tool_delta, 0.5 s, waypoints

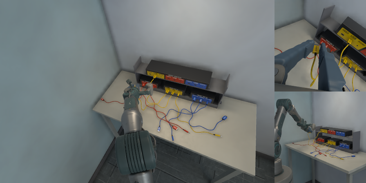R -103 752 668, 5 55 83, 100 -8 -1, 19. Base. Camera 945, -10 77 63, 99 13 0

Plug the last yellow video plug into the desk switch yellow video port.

R528570542454519532481 B500500500
